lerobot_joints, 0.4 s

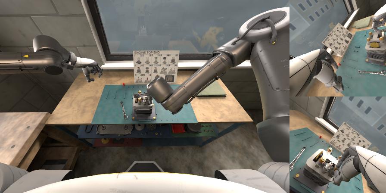R joints 98 42 -111 141 37 -80 131, 495 -29 209, 3 2 -100, 100 4 3, 1, tips 17 37 122, 19 61 123, 7 47 72, -10 44 64. L joints 85 89 -90 129 77 -39 31, 581 287 296, 0 0 -100, -81 58 0, 13, tips 16 -30 123, 18 -72 124, 7 -47 80, -11 -44 71. Torso joints 825. Base. Head 0 50. Camera 133 2 669, 64 0 -77, 0 -100 0
{"right_j1.pos": 97.8, "right_j2.pos": 42.5, "right_j3.pos": -111.1, "right_j4.pos": 140.8, "right_j5.pos": 37.0, "right_j6.pos": -79.6, "right_j7.pos": 130.6, "right_grip.pos": 1, "right_thumb_x.pos": 17.4, "right_thumb_y.pos": 36.9, "right_thumb_z.pos": 122.2, "right_index_x.pos": 19.0, "right_index_y.pos": 61.4, "right_index_z.pos": 122.9, "right_middle_x.pos": 7.3, "right_middle_y.pos": 46.9, "right_middle_z.pos": 72.2, "right_ring_x.pos": -10.4, "right_ring_y.pos": 44.0, "right_ring_z.pos": 64.1, "left_j1.pos": 85.3, "left_j2.pos": 89.3, "left_j3.pos": -89.9, "left_j4.pos": 129.2, "left_j5.pos": 76.9, "left_j6.pos": -39.4, "left_j7.pos": 31.0, "left_grip.pos": 13, "left_thumb_x.pos": 16.2, "left_thumb_y.pos": -29.6, "left_thumb_z.pos": 122.6, "left_index_x.pos": 17.9, "left_index_y.pos": -71.7, "left_index_z.pos": 124.0, "left_middle_x.pos": 7.1, "left_middle_y.pos": -46.8, "left_middle_z.pos": 79.6, "left_ring_x.pos": -10.9, "left_ring_y.pos": -43.6, "left_ring_z.pos": 71.2, "t1.pos": 824.6, "forward.pos": 0.0, "left.pos": 0.0, "turn_left.pos": 0.0, "pan.pos": -0.1, "tilt.pos": 50.0}

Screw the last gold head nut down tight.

{"right_j1.pos": 99.2, "right_j2.pos": 33.1, "right_j3.pos": -103.5, "right_j4.pos": 136.4, "right_j5.pos": 61.1, "right_j6.pos": -96.5, "right_j7.pos": 155.9, "right_grip.pos": 0, "right_thumb_x.pos": 17.5, "right_thumb_y.pos": 40.7, "right_thumb_z.pos": 120.9, "right_index_x.pos": 19.5, "right_index_y.pos": 58.6, "right_index_z.pos": 122.0, "right_middle_x.pos": 7.2, "right_middle_y.pos": 46.9, "right_middle_z.pos": 69.8, "right_ring_x.pos": -10.5, "right_ring_y.pos": 45.0, "right_ring_z.pos": 62.2, "left_j1.pos": 85.5, "left_j2.pos": 89.4, "left_j3.pos": -89.8, "left_j4.pos": 129.3, "left_j5.pos": 77.0, "left_j6.pos": -39.6, "left_j7.pos": 31.1, "left_grip.pos": 12, "left_thumb_x.pos": 16.3, "left_thumb_y.pos": -29.5, "left_thumb_z.pos": 122.6, "left_index_x.pos": 17.9, "left_index_y.pos": -71.5, "left_index_z.pos": 123.9, "left_middle_x.pos": 7.1, "left_middle_y.pos": -46.8, "left_middle_z.pos": 79.7, "left_ring_x.pos": -10.9, "left_ring_y.pos": -43.6, "left_ring_z.pos": 71.2, "t1.pos": 823.5, "forward.pos": 0.0, "left.pos": -0.1, "turn_left.pos": 0.0, "pan.pos": -0.1, "tilt.pos": 50.0}
